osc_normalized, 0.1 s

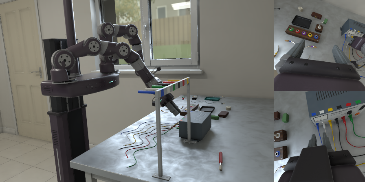R 496 212 876, 69 -1 -72, -5 -100 -3, 24. L 355 398 959, 79 8 -61, 13 -99 3, 94. Base. Camera 958 -1003 1243, -50 85 -18, 86 50 -6

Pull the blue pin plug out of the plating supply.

[0.008, 0.005, -0.006, -0.008, -0.006, 0.014, 0.55, 0.000, 0.000, 0.000, 0.000, 0.000, 0.000, -1.00, 0.000, 0.000, 0.000]
